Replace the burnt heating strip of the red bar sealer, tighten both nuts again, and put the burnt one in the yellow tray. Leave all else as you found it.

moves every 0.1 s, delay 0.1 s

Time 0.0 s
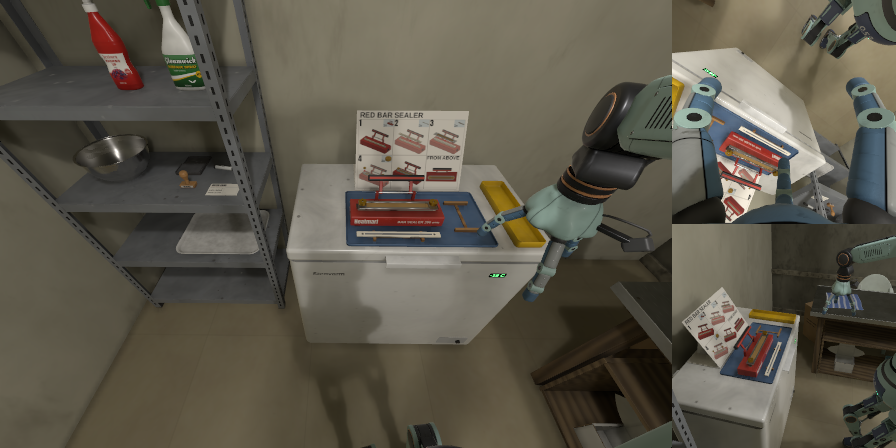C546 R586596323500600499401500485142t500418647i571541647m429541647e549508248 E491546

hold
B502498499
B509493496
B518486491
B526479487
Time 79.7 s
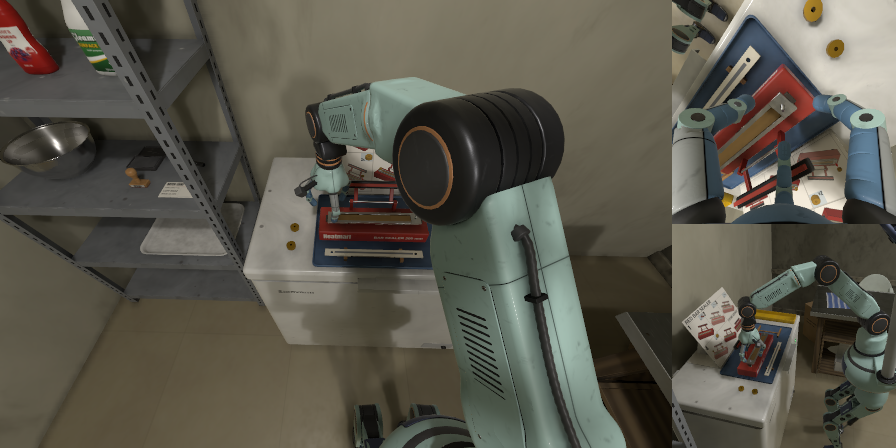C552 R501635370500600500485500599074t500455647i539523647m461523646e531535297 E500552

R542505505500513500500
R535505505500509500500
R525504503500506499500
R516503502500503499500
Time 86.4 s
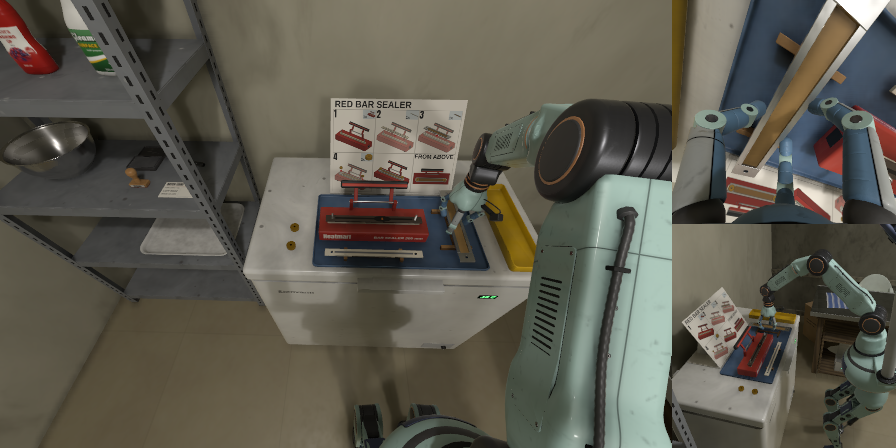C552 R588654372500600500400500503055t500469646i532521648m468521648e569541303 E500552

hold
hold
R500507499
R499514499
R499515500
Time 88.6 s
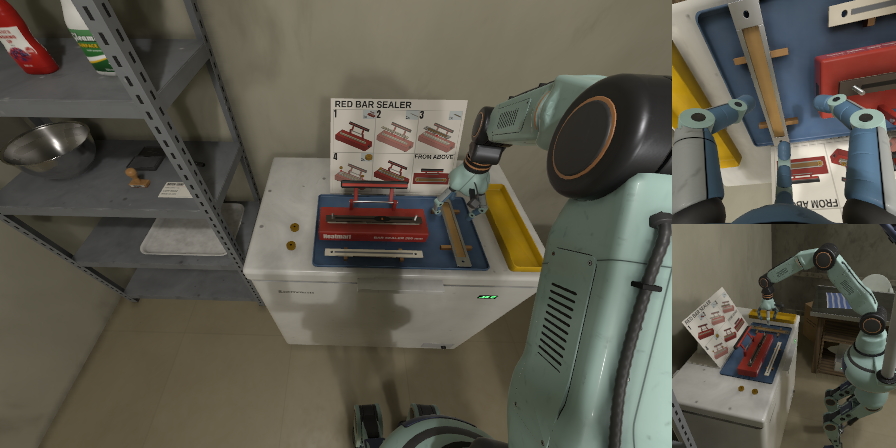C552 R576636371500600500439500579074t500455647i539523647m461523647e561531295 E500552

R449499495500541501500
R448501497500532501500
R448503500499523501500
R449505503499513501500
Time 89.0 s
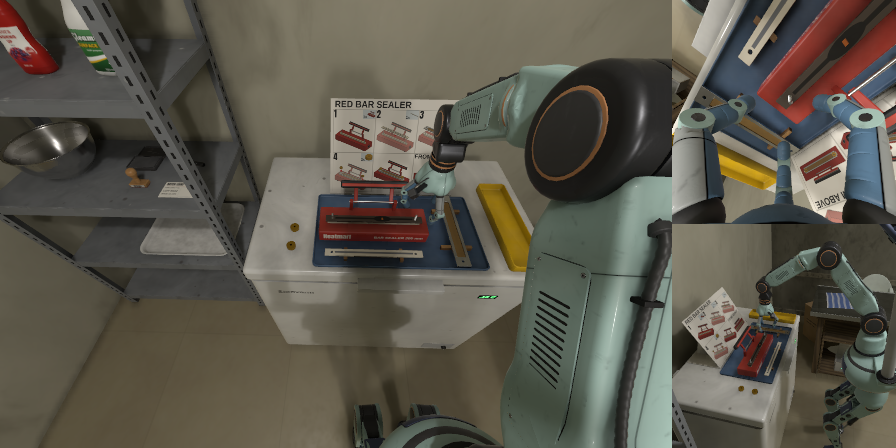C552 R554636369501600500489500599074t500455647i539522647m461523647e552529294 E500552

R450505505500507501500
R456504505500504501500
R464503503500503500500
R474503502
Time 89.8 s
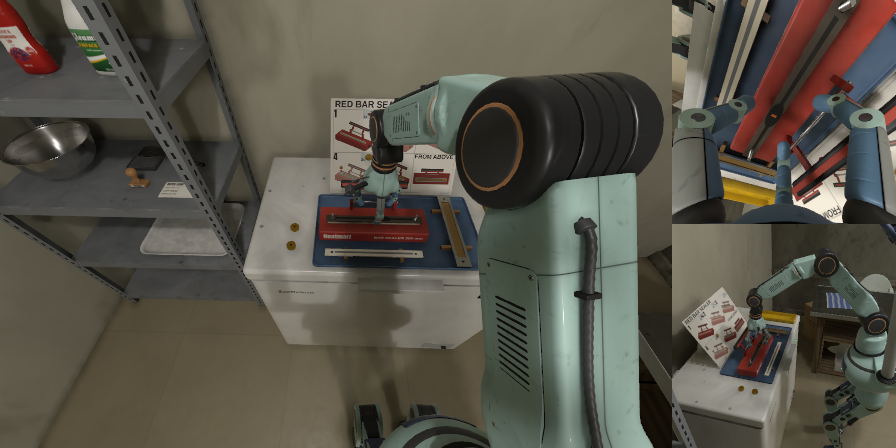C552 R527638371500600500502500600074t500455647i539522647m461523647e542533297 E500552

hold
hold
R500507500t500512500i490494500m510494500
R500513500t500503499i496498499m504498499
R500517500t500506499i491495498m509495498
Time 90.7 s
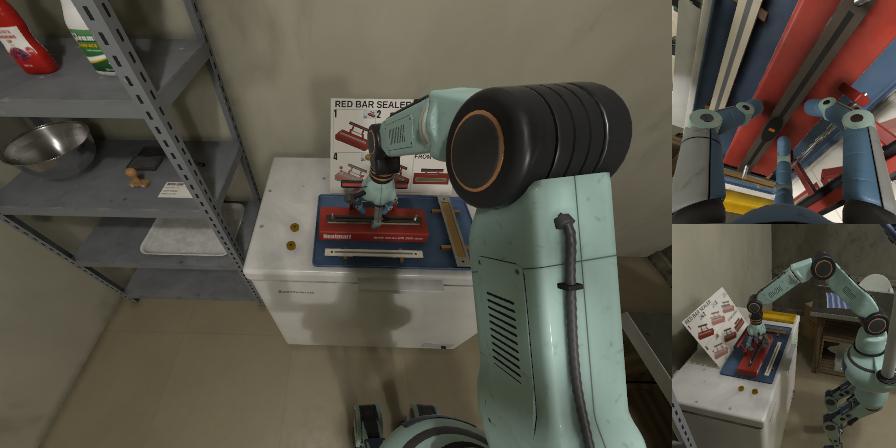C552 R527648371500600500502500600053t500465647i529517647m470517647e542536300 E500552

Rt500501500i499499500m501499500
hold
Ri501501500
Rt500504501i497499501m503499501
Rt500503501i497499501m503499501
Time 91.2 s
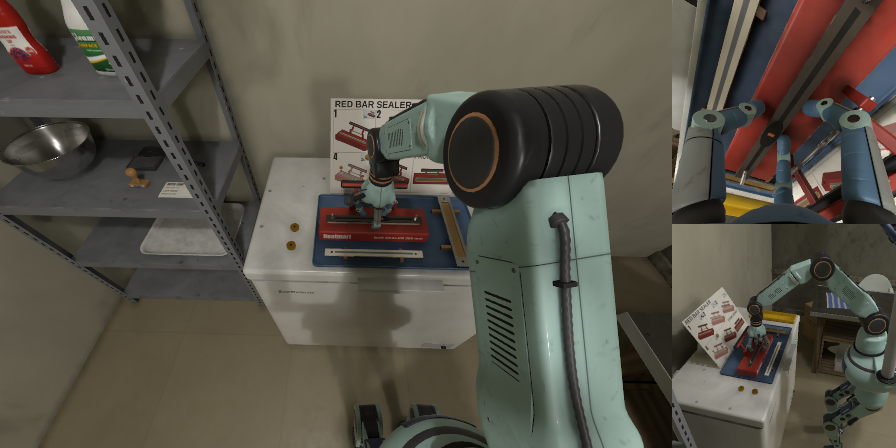C552 R527648371500600500502500600049t500467647i528516647m472516647e542537300 E500552

Rt500504501
Rt500505500i498498501m502498501
Rt500506500i498498501m502498501
Rt500506499i497498500m503498500
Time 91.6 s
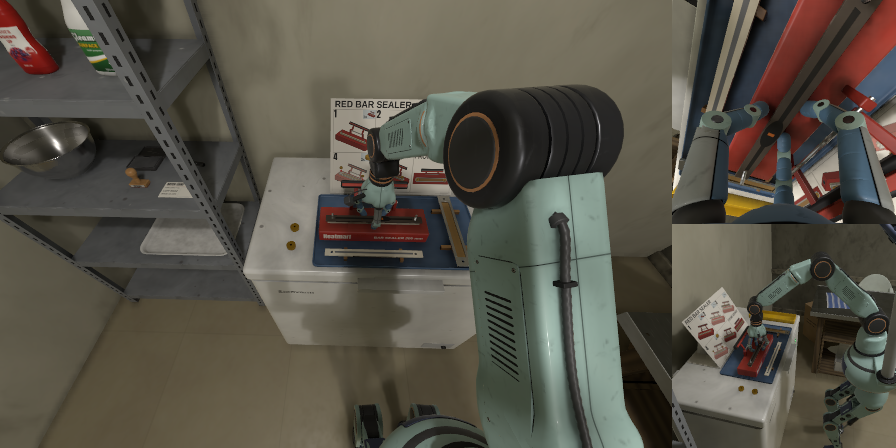C552 R527648371500600500502500600040t500474648i525514648m475514648e542537300 E500552

Rt500505499i496498500m504498500
Ri496498499m504498499
Rt500503499i496498499m504498499
Rt500505499i496497499m504497499
Rt500506499
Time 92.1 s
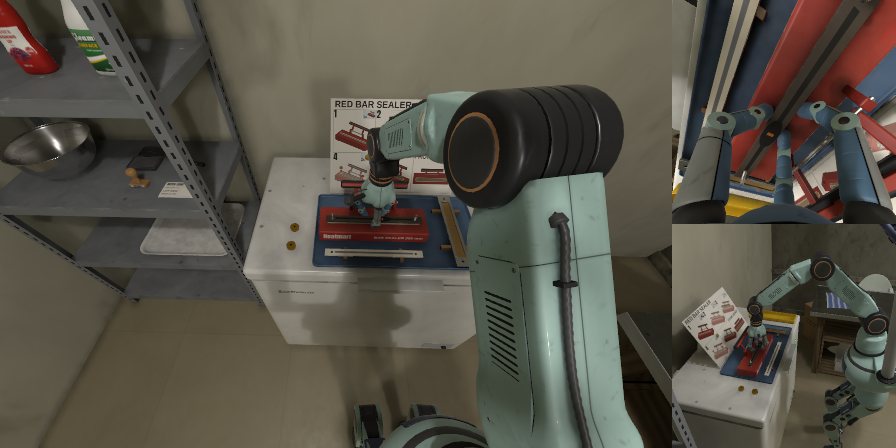C552 R527648371500600500502500600031t500478647i521513648m479513648e542537300 E500552

Rt500507499m502498500
Rt500507498i499497500
R500499500t500507497m501498500
R500495500t500506497
R500490500
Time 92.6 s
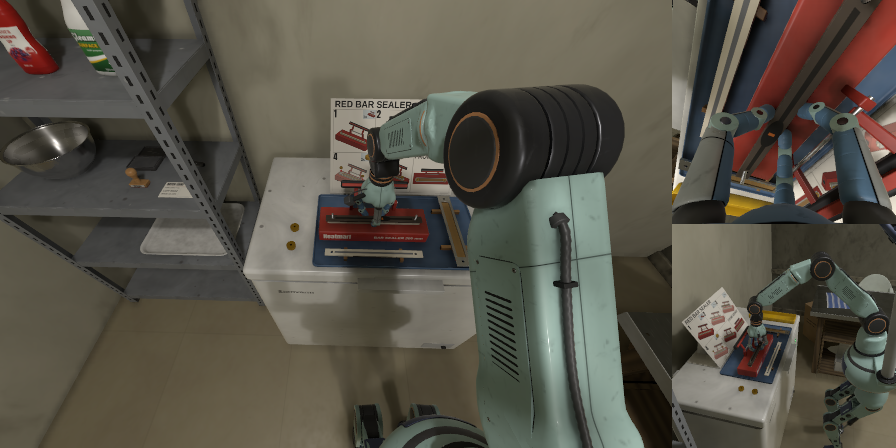C552 R527648371500600500502500600031t500480647i521514649m479514649e542536300 E500552

R500487500
R500486500
R500487500499500500500
R500487500
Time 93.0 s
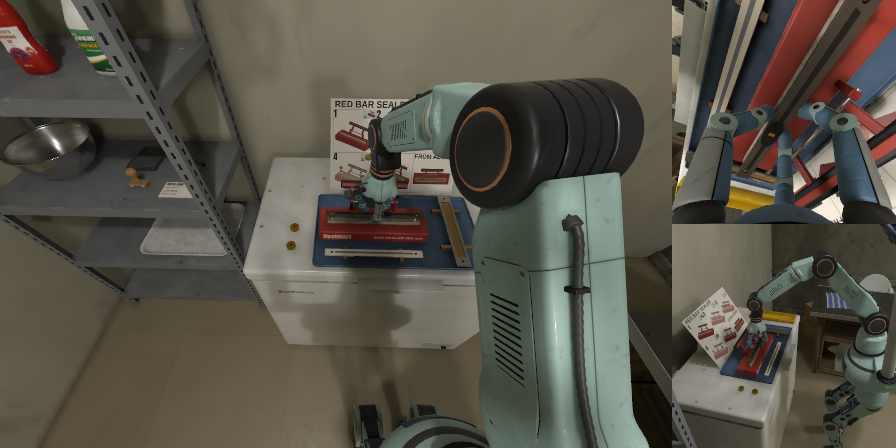C552 R527642371500600500502500600031t500480647i521514649m479514649e542534298 E500552

R500488500
R500489500
R500494500
hold
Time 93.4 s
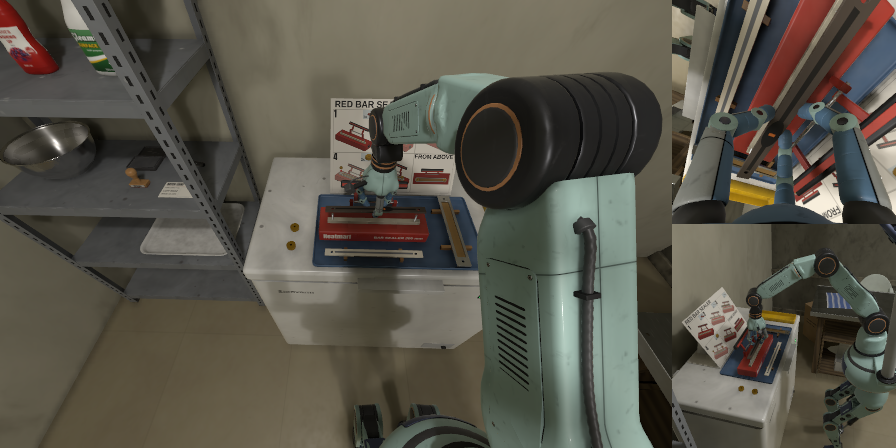C552 R527637371500600500502500600031t500480647i521514649m479514649e542533297 E500552

hold
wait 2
R508500499500495500500
R517500499500490500500
R527499499500485500500
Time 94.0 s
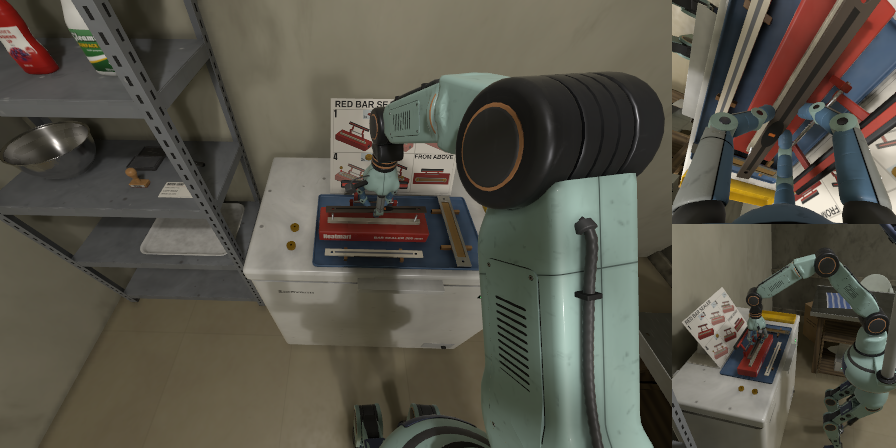C552 R529638371500600500496500600031t500480647i521514649m479514649e544532296 E500552

R535500499500480500500
R543500498500474499500
R547500498500471499500
R549500498500470499500
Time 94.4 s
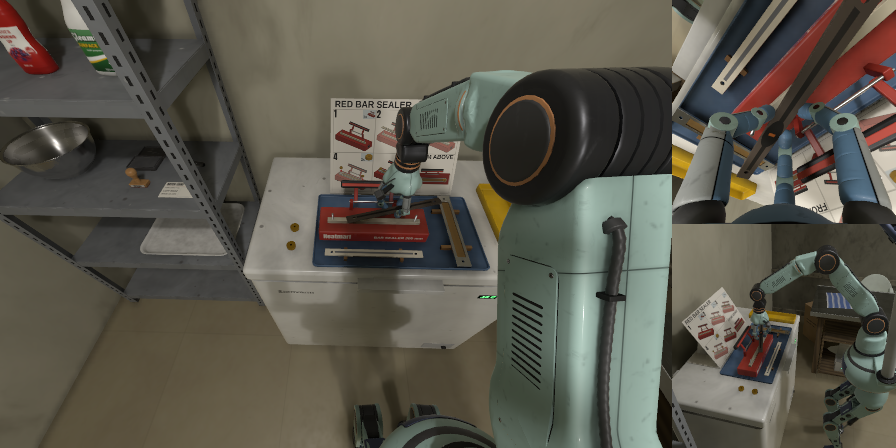C552 R545637370500600500464500593031t500480647i521514649m479514649e551531295 E500552

R550500498500470499500
R550500498500470500500
R550500498500470500500
R551500498500471499500
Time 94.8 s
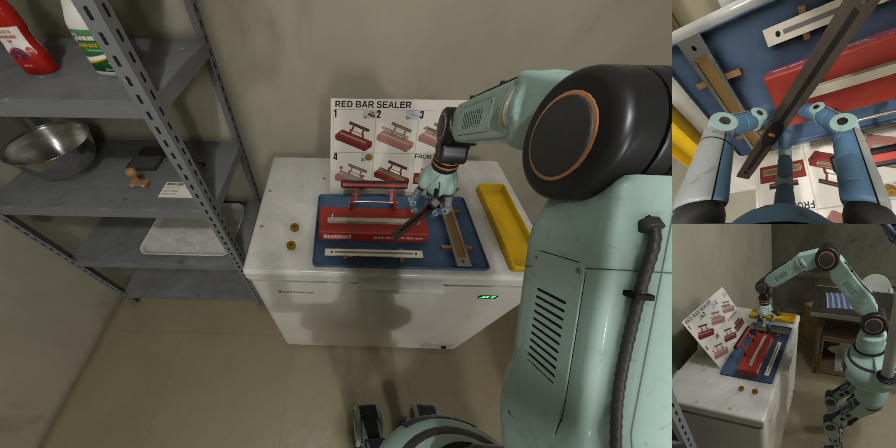C552 R567638370499600500427500568031t500480647i521514649m479514649e560531295 E500552

R550501500500473499500
R550502502500476499500
R549503504500480499500
R550505505500483499500
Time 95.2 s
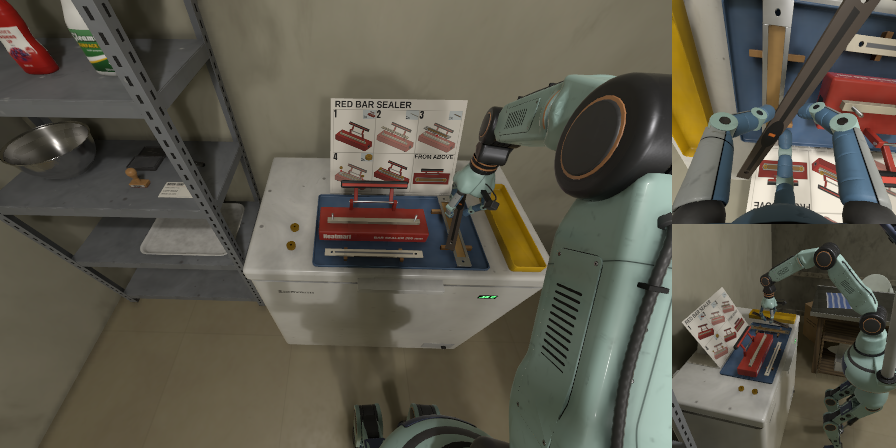C552 R589638370500600500406500535031t500480647i521514649m479514649e570535297 E500552

R549505507500485499500
R549506509500488499500
R548507510501491499500
R547508510501492500500
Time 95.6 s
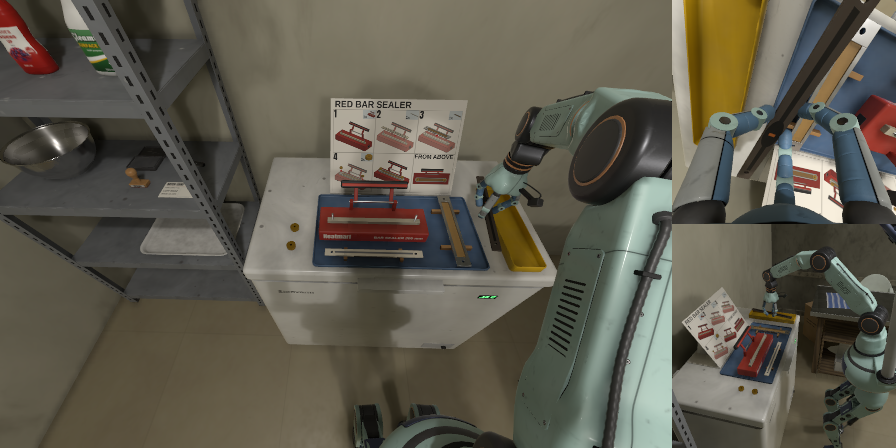C552 R611641374500600499401500515031t500480647i521514649m479514649e580544302 E500552

R545510510500493500500
R536516507500495499500
R526520504500496499500
R515518502
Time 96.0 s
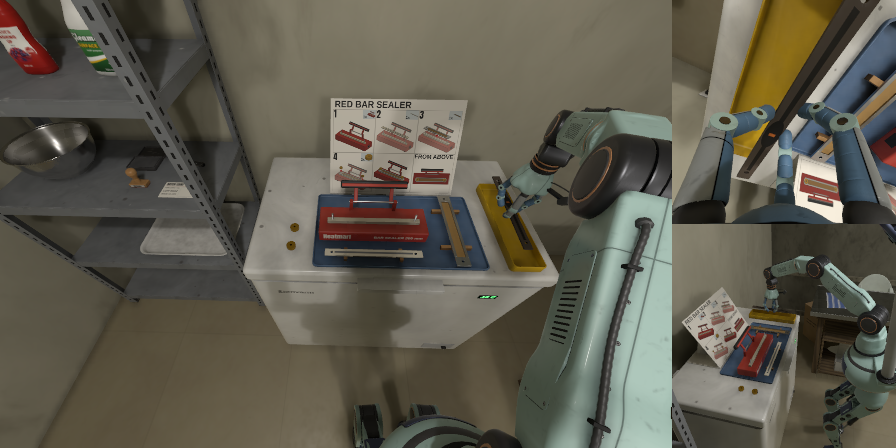C552 R628647378500600499400500506031t500480647i521514649m479514649e589556306 E500552

R508514501
R503507501
hold
hold
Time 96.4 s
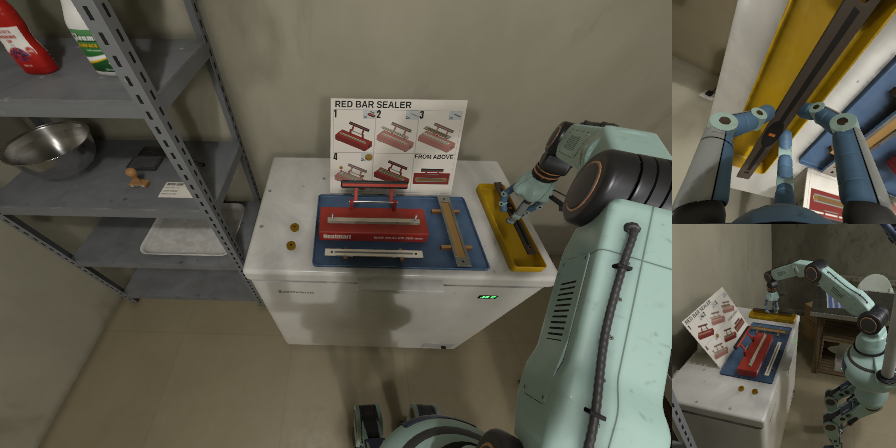C552 R632652378500600499400500504031t500480647i521514649m479514649e591559307 E500552

hold
hold
R498507498
R497514497
R497517498
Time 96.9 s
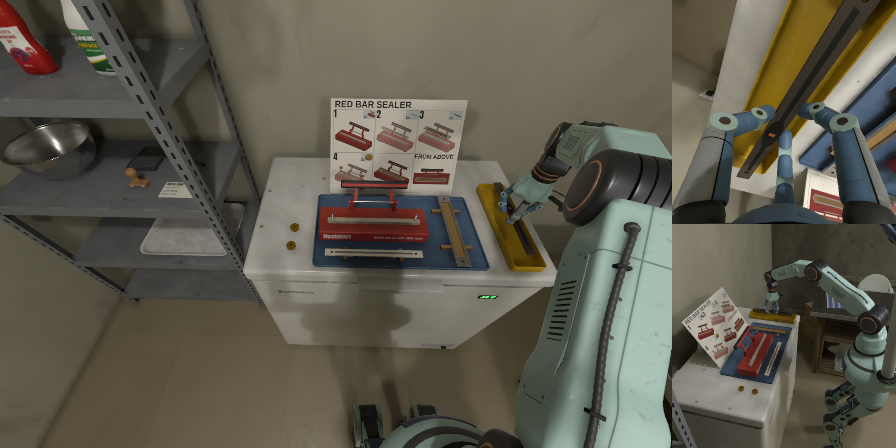C552 R631654378500600500400500504031t500480647i521514649m479514649e591559308 E500552

R498517499
R500514500501500500500
R500512500
R500507500
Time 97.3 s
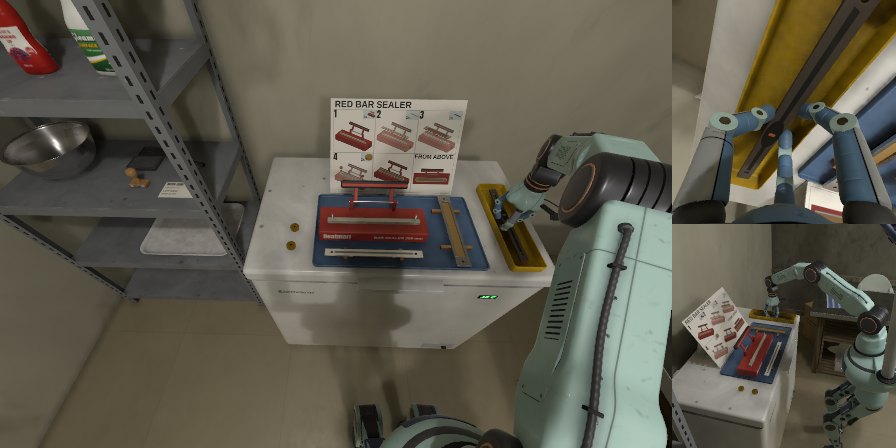C552 R631660377500600500400500505031t500480647i521514649m479514649e591562308 E500552

hold
hold
Rt500499500i499497500m501498500
Rt500499500i500499500m500499500
Ri501501500m499501500
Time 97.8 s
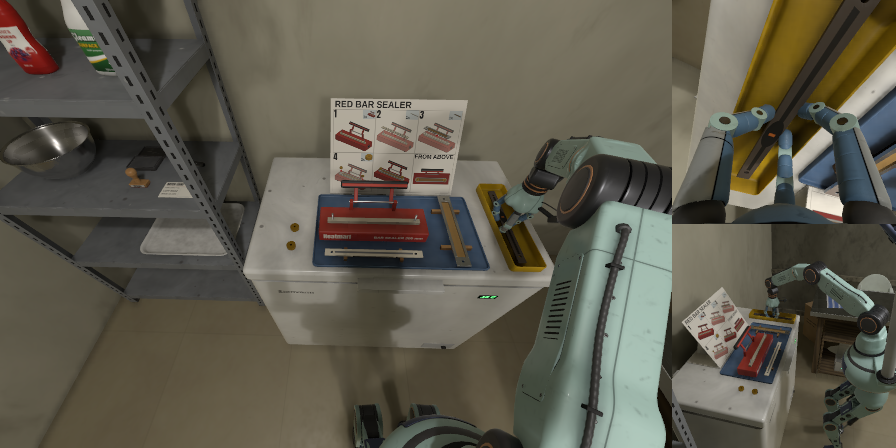C552 R631661377500600500400500504032t500478647i521513649m479514649e591562309 E500552

Rt500498500i503502500m497502500
Rt500496500i505503500m495503500
Rt500492500i506503499m494502499
Rt500494499i503501498m497500498
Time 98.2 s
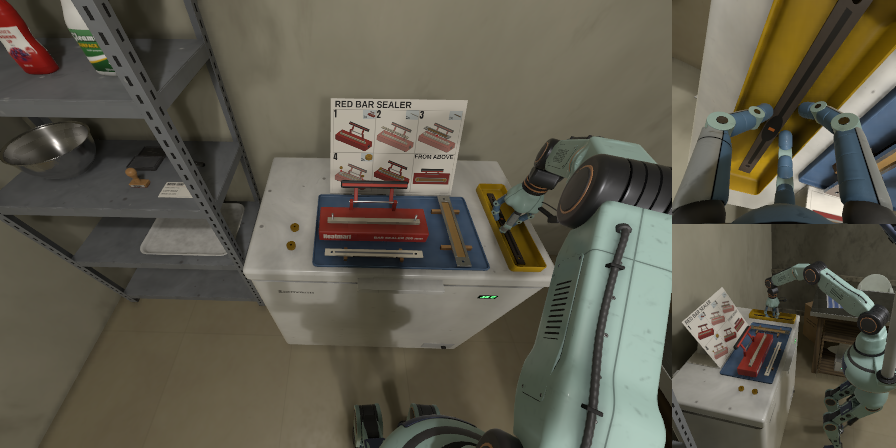C552 R631661377500600500400500504039t500475647i524516649m476516649e591562309 E500552

Ri501499498
Rm500499499
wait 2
Rm501499500
R500498500
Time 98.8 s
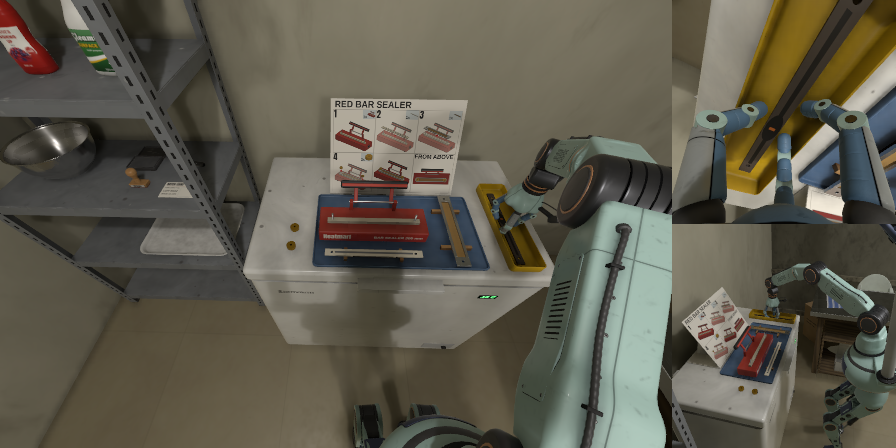C552 R631661377500600500400500504044t500470646i526515647m474515647e591562309 E500552

R500491500
R500482499
R497472498500502500500
R492466495500505500500
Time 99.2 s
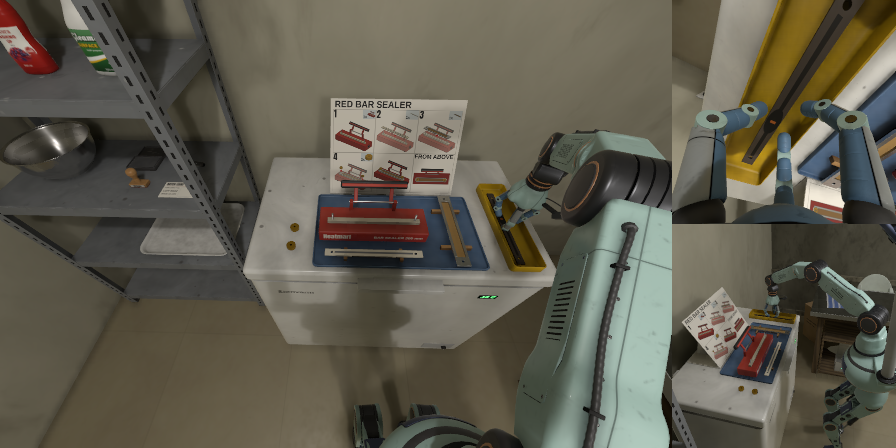C552 R630654377500600500400500506043t500470646i526515647m475515647e590558307 E500552

R476474487500513500500
R461486479499522500500
R454494476499526500500
R453498475500527501500
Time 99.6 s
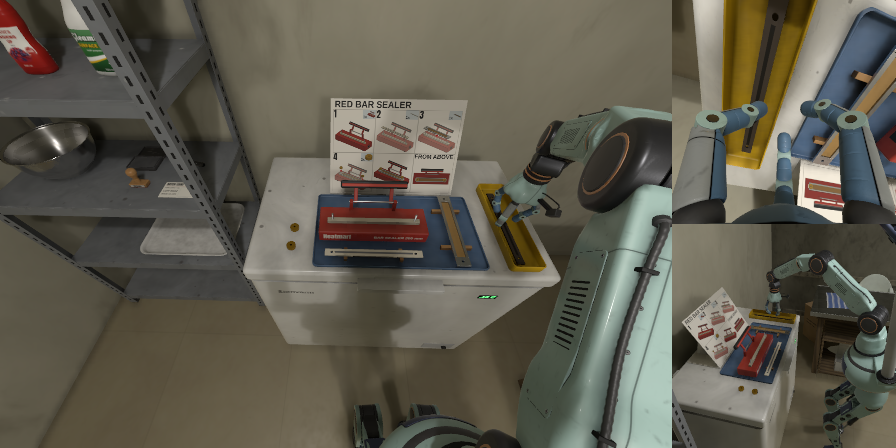C552 R616646369501600500406501534043t500470646i526515647m475515647e581542300 E500552

R453499474500527501500
R452499474500527501500
R452499476500527501500
R452500477499526501500
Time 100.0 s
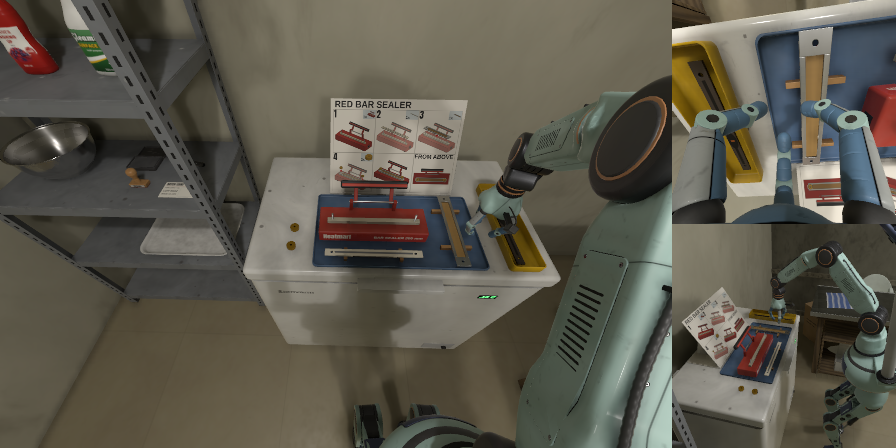C552 R595646357501600501427500569043t500470646i526515647m475515647e570530292 E500552

R451501479499525501500
R449501483500524501500
R448502488500521501500
R447503492499519501500
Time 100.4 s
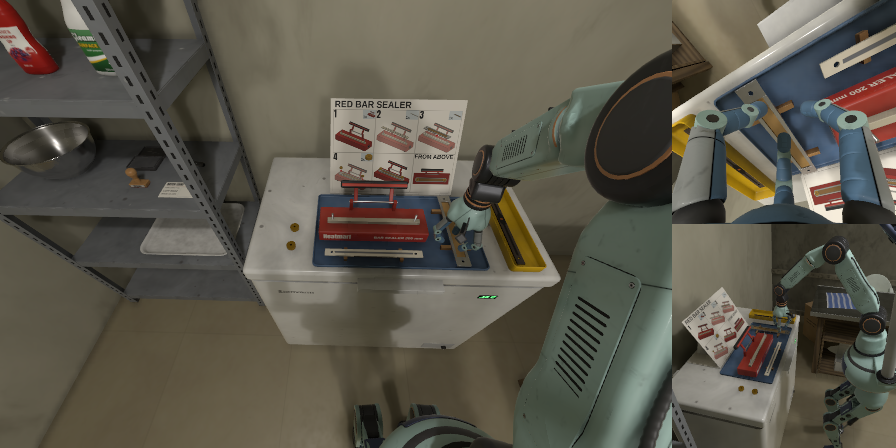C552 R573646350501600501456500590043t500470646i526515647m475515647e560524287 E500552

R447504497499516501500
R447504501500514501500
R447505503500513501500
R446505504500513501500
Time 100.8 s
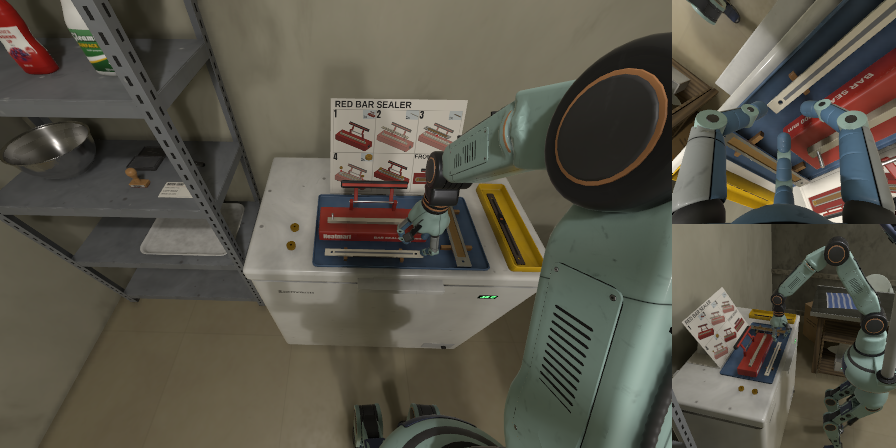C552 R549648349501600500477500597043t500470646i526515647m475515647e551524287 E500552

R447505505500512501500
R448504505500512501500
R454504503500511501500
R461504503500509501500
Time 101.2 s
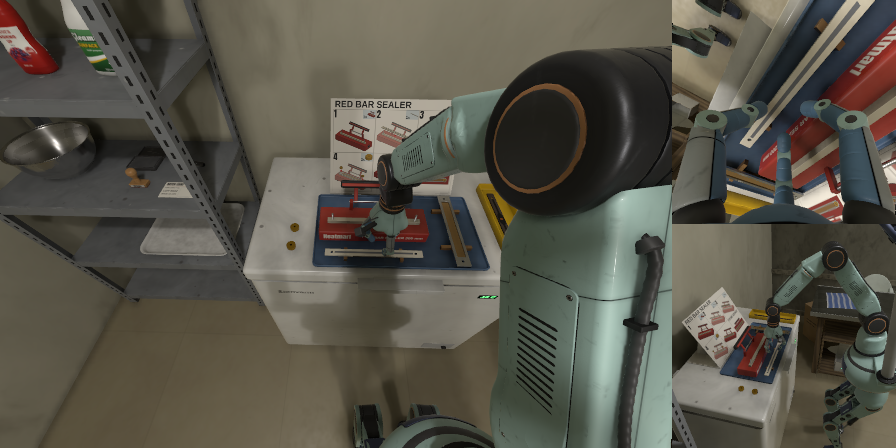C552 R527650350501600500495500600043t500470646i526515647m475515647e542527290 E500552

R472503502500506501500
R481502502500504501500
R491500501
hold
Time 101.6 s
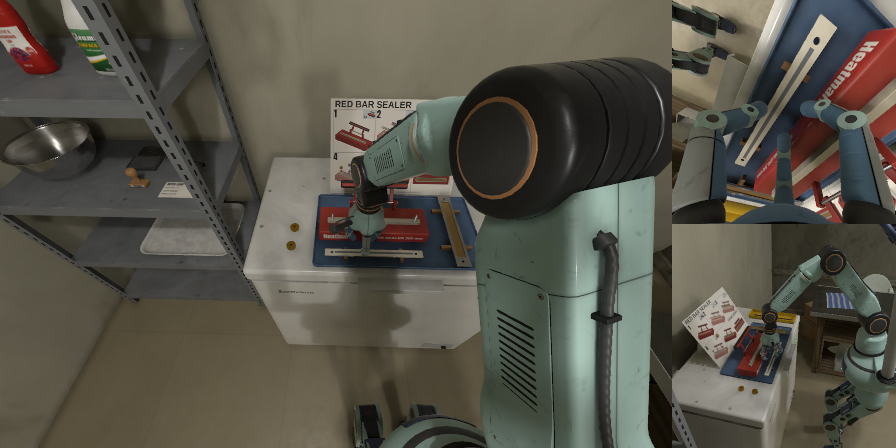C552 R518651351501600500502500600043t500470646i526515647m475515647e538529291 E500552

hold
hold
hold
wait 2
R504504499
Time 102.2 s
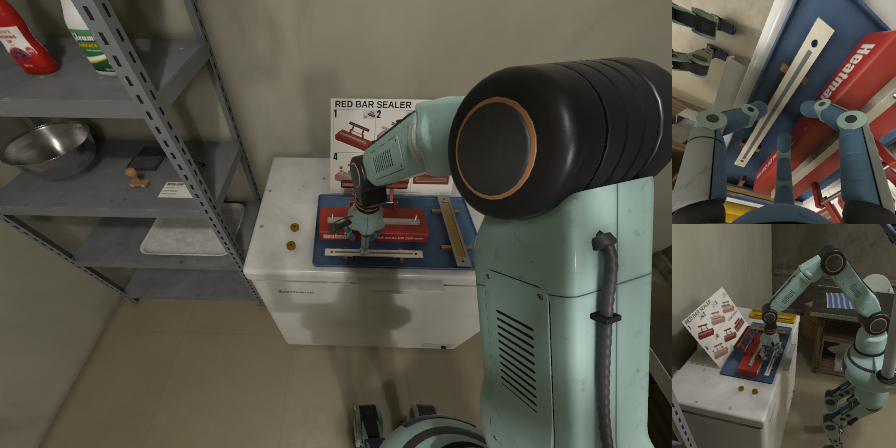C552 R518651351500600500502500600043t500470646i526515647m475515647e538528291 E500552

R509508499
R514512499
R517515498
R515515498
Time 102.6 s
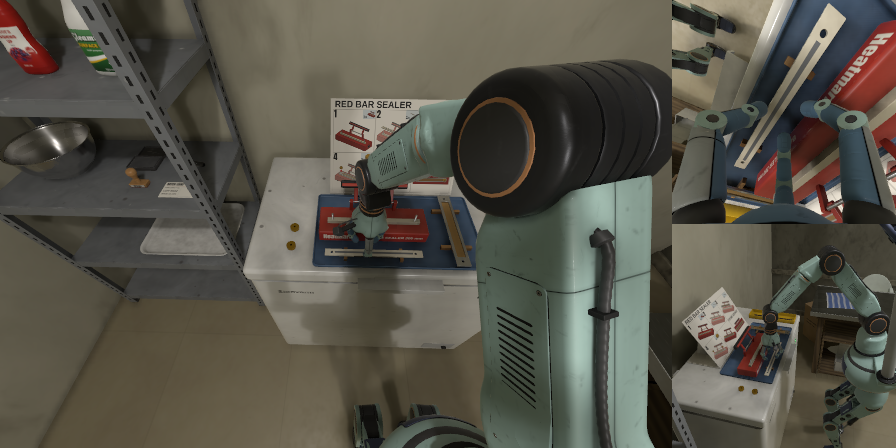C552 R522655351500600499502501600043t500470646i526515647m475515647e540530293 E500552

R510512499
R507510499501500500500
R504509499
R502505500
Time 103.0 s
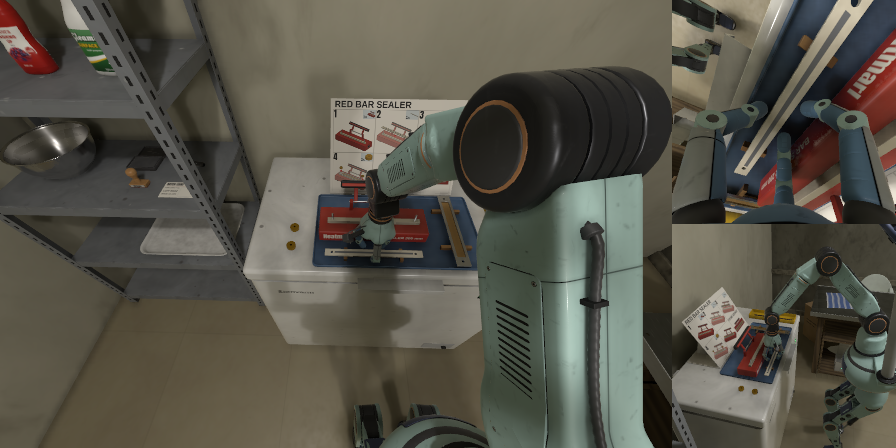C552 R527660350500600500502500600043t500470646i526515647m475515647e541531295 E500552

hold
hold
hold
Rt500503501i498499501m502498501
hold
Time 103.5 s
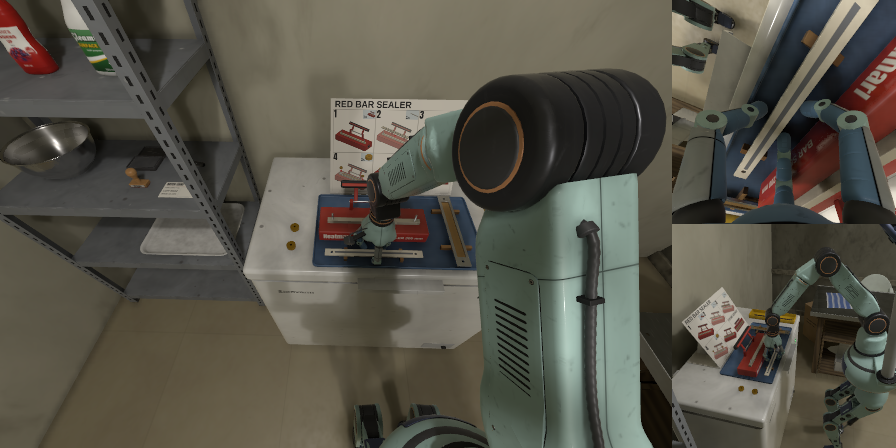C552 R527661350500600500502500600043t500471646i526515647m475514647e541532295 E500552

Rt500504501i498499501m503499501
Rt500505500i498499501m503499501
Ri498499501m503499501
Ri497498501m503498500
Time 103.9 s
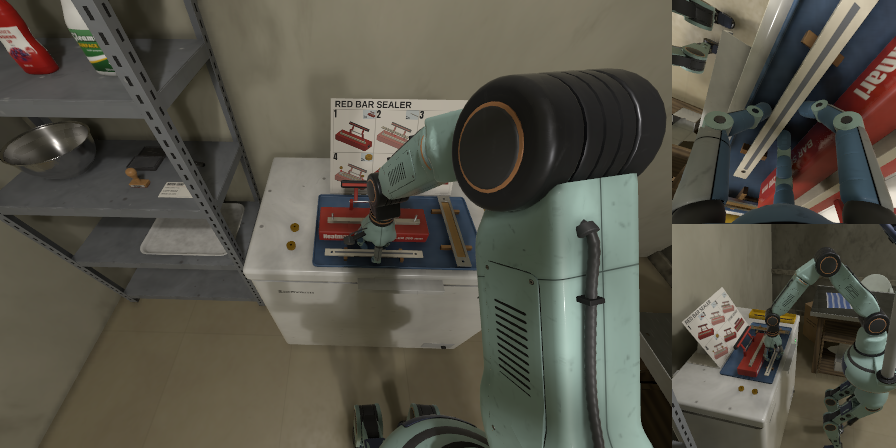C552 R527661350500600500502500600035t500476647i524514648m478513649e541532295 E500552

Ri496498500m504497499
Rt500502499i496497499m505497498
Rt500503499i495497499m505496498
Rt500504498i495496498m505496498
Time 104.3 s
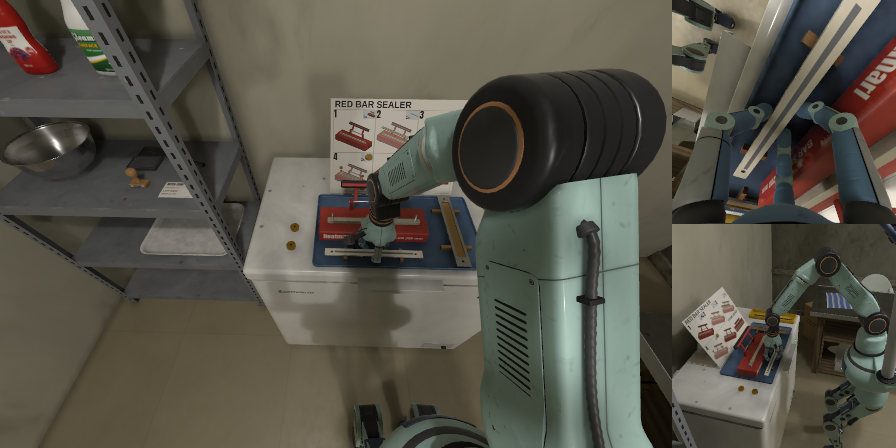C552 R527661350500600500502500600029t500476647i520512648m482511648e541532295 E500552

Rt500505498i494496498m504496499
Rm504495499
R500499500t500506497
R500493500t500507497m504494498
R500484500
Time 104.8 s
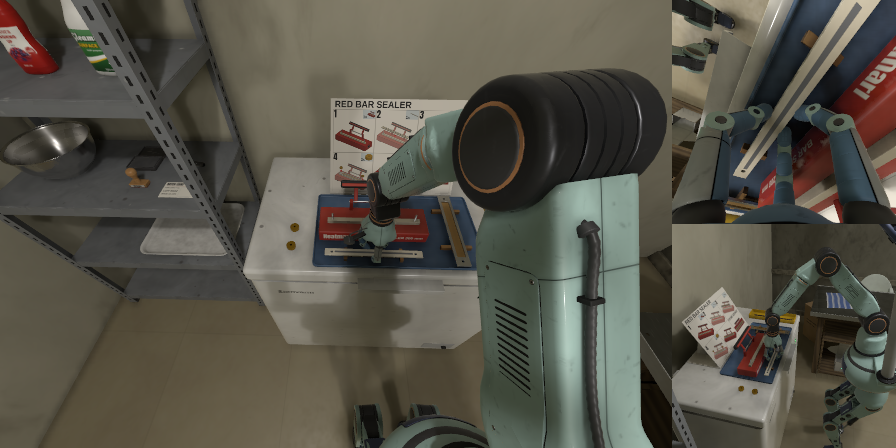C552 R527660350500600500502500600026t500477646i517511648m483510648e541531294 E500552

R500475500
R500467500
R500462503
R500463509
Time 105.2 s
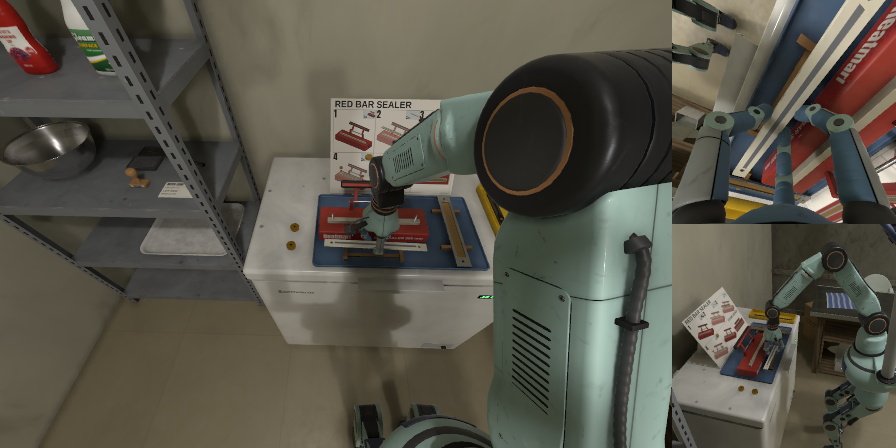C552 R527646351500600501502499600026t500477646i517511648m483510648e543525288 E500552

R501474522
R501487534
R501496538
R501500534500499500500
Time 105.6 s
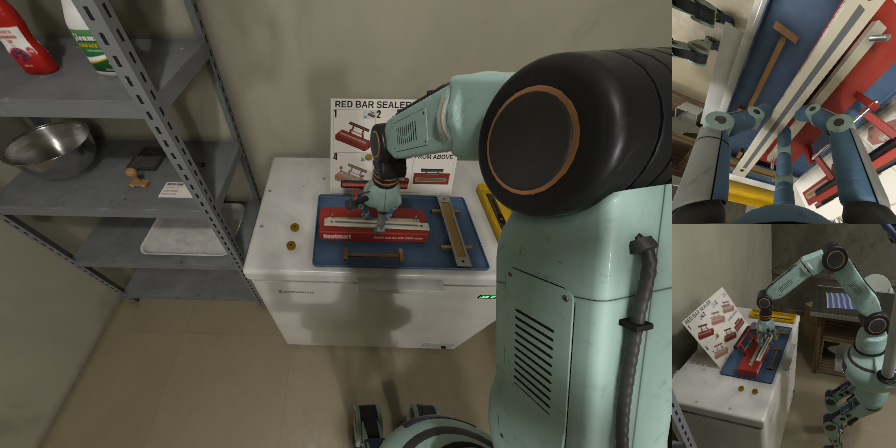C552 R527639363500600500502500600026t500477646i517511648m483510648e543528292 E500552

R501501525
R500500516
R500500508
hold
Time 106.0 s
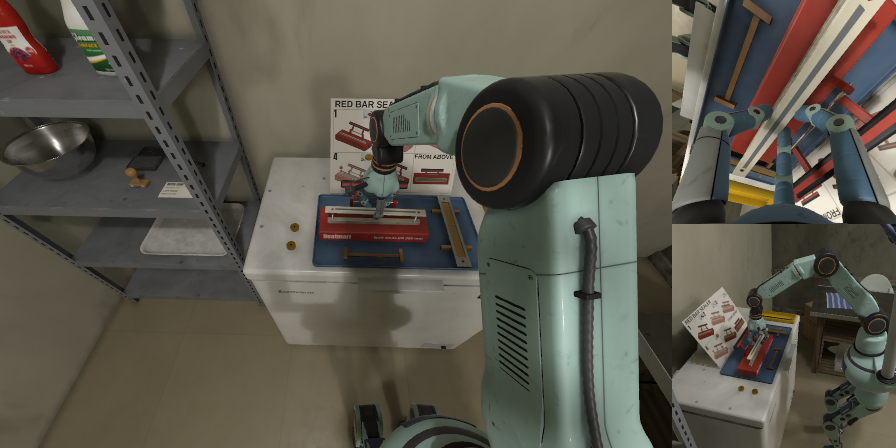C552 R527639371500600500501500600026t500477646i517511648m483510648e542533297 E500552

hold
hold
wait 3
R500500500501500500500
R500501500502499499500
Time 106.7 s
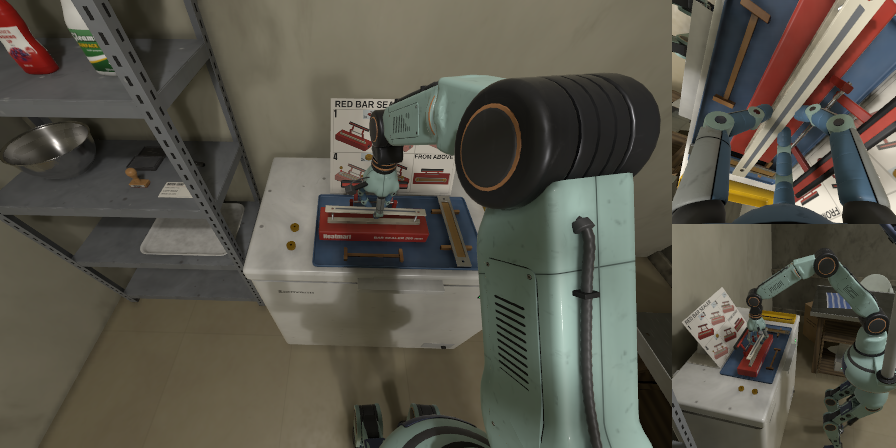C552 R527639371500600501501499600026t500477646i517511648m483510648e542533297 E500552

R499501500502499499500
R499502500502499499500
R500503500
R500505500501500500500
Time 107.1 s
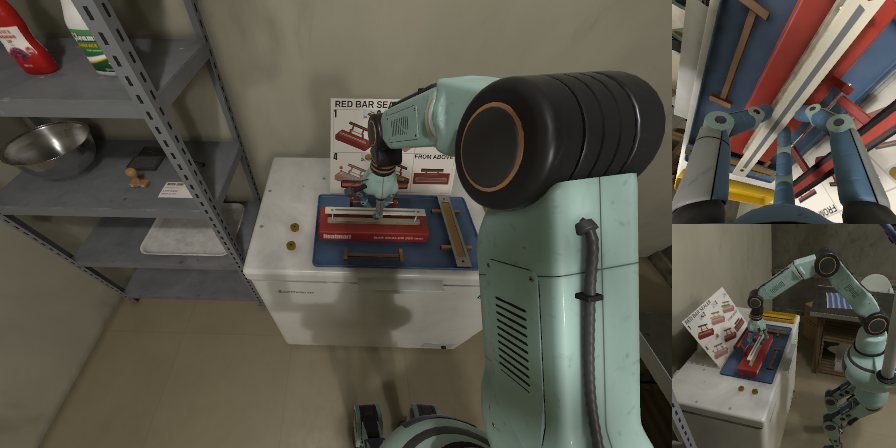C552 R527640371501600504499497600026t500477646i517511648m483510648e542532296 E500552

R500507501501500500500
R500508500
R500509500
R500509500
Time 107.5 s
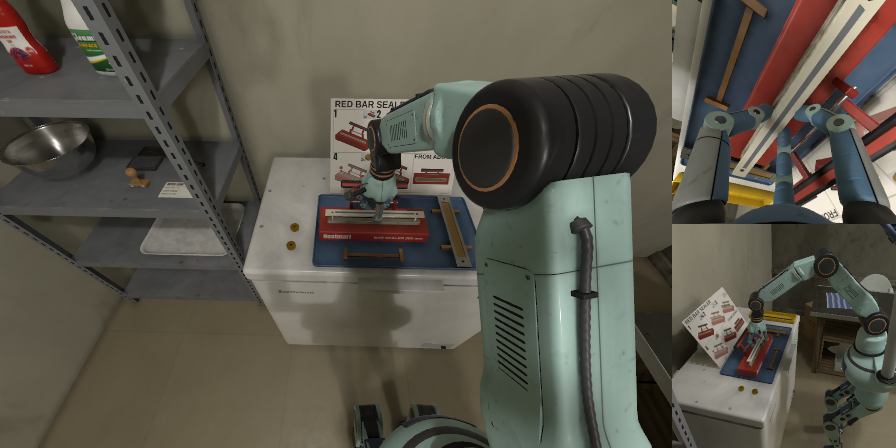C552 R527643372501600504499496600026t500477646i517511648m483510648e542533297 E500552

R500509500
R500509500
R500508500
R500508500
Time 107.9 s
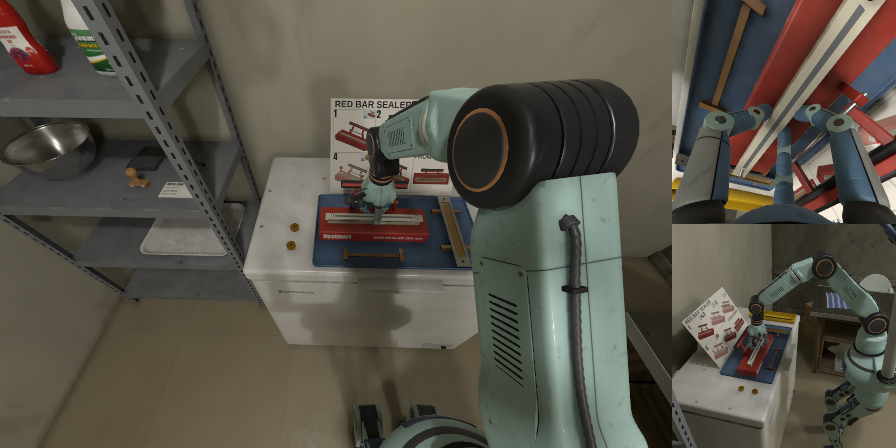C552 R527647372501600504499496600026t500477646i517511648m483510648e541535299 E500552

R500505500
hold
hold
Rt500500501i498497499m503498499
Rt500500501i499499500m501499500
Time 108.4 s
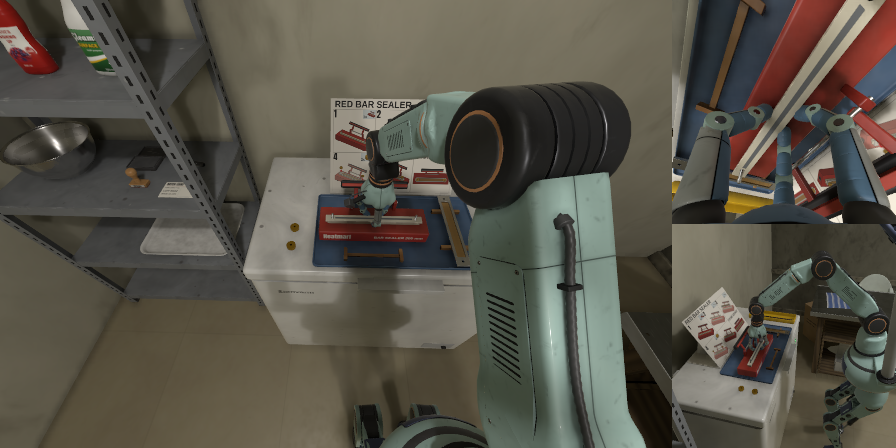C552 R527649372501600504499496600026t500476647i517511648m483510648e541536299 E500552

Rt500499500i501501500m499501500
Rt500498499i503502500m496502500
Rt500496499i505503500m495503500
Rt500483499i516508499m483509499
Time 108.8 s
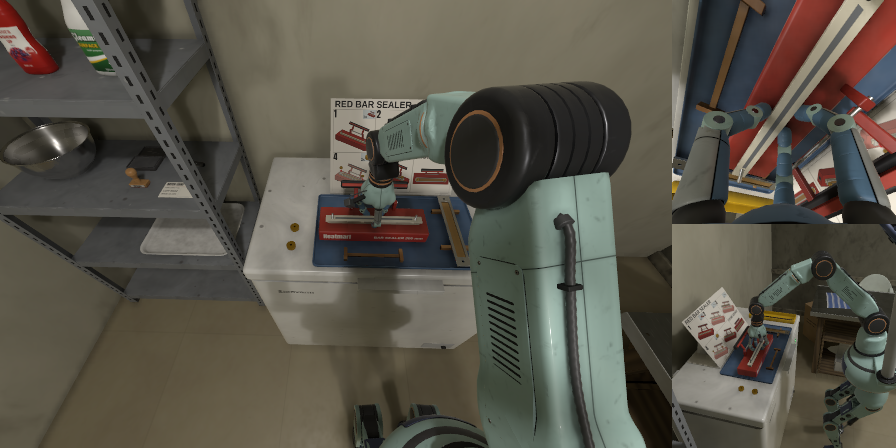C552 R527648372501600504499496600032t500473646i519513648m481512648e541536299 E500552

Rt500479500i521510499m479511499
Rt500486500i517508499m483509499
Rm491505499
hold
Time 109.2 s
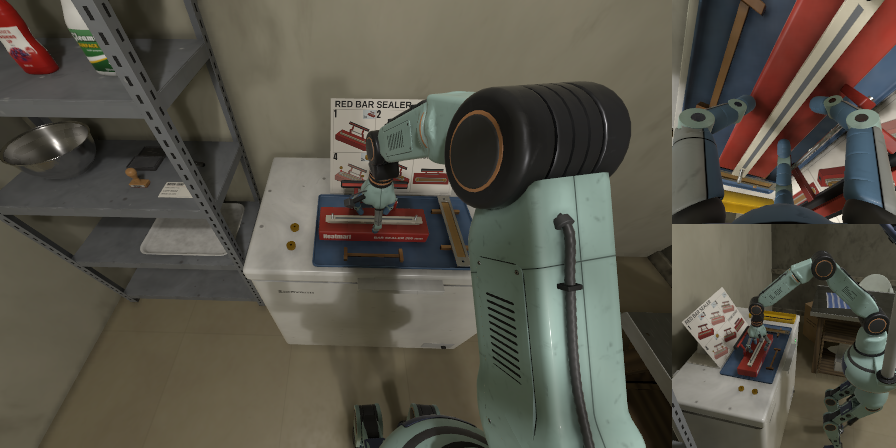C552 R527648372501600504499496600073t500455646i538522647m462522647e541536299 E500552

hold
hold
R500498500
R500491500
R501482500
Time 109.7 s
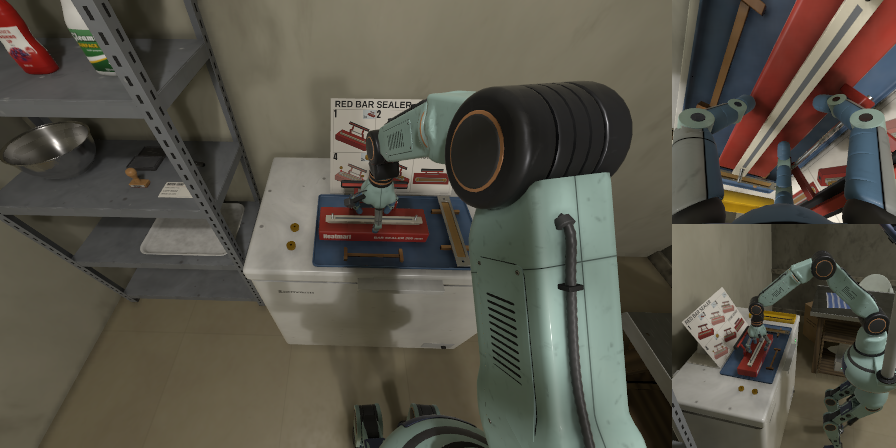C552 R527647372501600504499496600074t500455646i539523647m461523647e542535298 E500552

R505473499
R513469498500499500500
R529479495500498500500
R546491492499496499500
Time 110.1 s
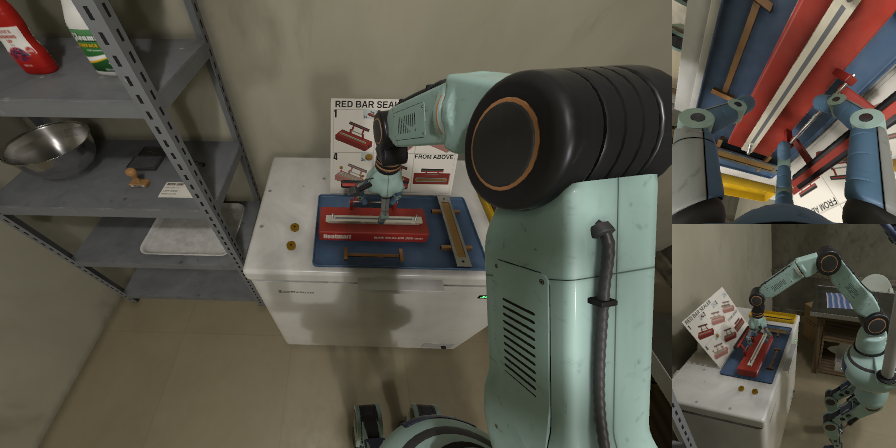C552 R534636371501600505498495600074t500455646i539523647m461523647e545529293 E500552

R553498492499494499500
R554500492500491499500
R553501492499481499500
R553501492498469498500
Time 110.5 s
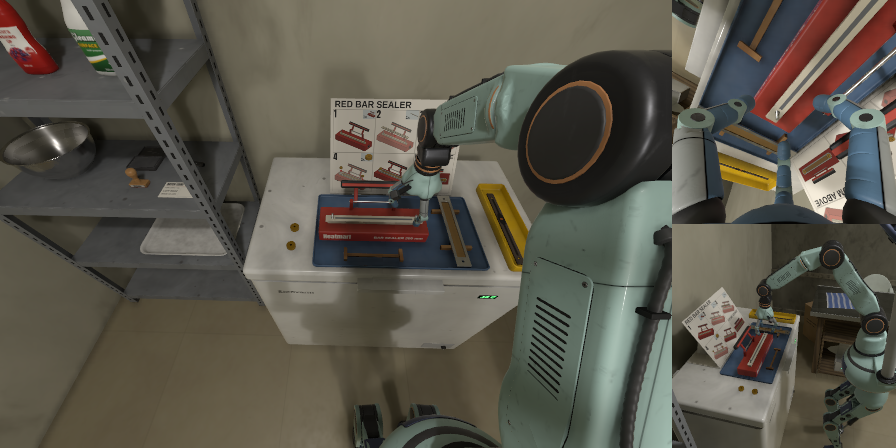C552 R557635367501600504480496598074t500455646i539523647m461523647e554527291 E500552

R553501493498457498500
R550502494498450498500
R546507494498446498500
R540515495498447499500
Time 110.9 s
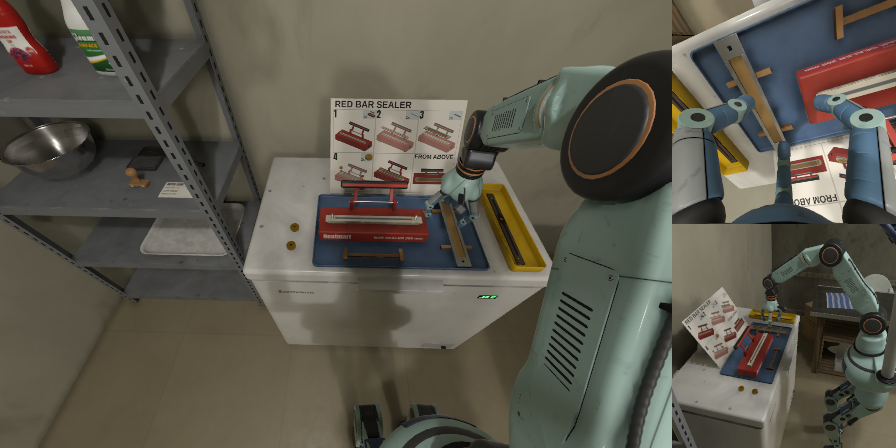C552 R579637364500600502421499561074t500455646i539523647m461523647e563528291 E500552

R527524497499454499500
R515530499499462499500
R505526500499474499500
R501518500500484499500
